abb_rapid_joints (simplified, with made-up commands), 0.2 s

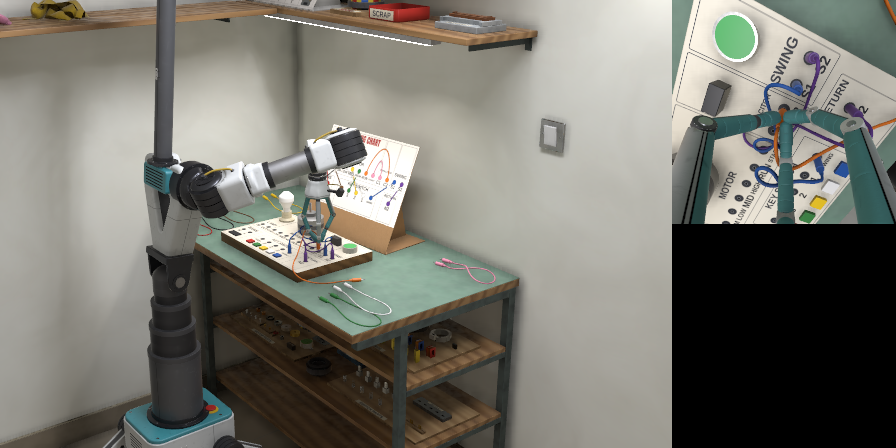R joints 120 36 -120 104 -74 71 66, 493 -91 900, 1 1 -100, -100 9 -1, 2, tips 0 -11 199, 7 2 200, -2 4 197. Torso joints 282. Base. Camera -1128 -2284 1935, 57 74 -34, 79 -61 0
MoveAbsJ [120.4,35.8,-119.6,104.4,-73.5,71.5,66.0], v10, fine, tool0;
g_MoveTo 2.3;
Set_thumb [0.0,-10.7,199.0];
Set_index [7.4,1.5,199.8];
Set_middle [-1.9,4.0,196.8];
Set_torso [281.8];
Set_base [0.0,0.0,0.0];

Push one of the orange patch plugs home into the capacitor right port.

MoveAbsJ [120.4,35.7,-119.4,104.3,-73.4,71.5,65.9], v10, fine, tool0;
g_MoveTo 0.0;
Set_thumb [0.0,-6.7,200.0];
Set_index [1.4,0.5,199.8];
Set_middle [-4.0,2.4,199.4];
Set_base [-0.2,0.0,0.0];
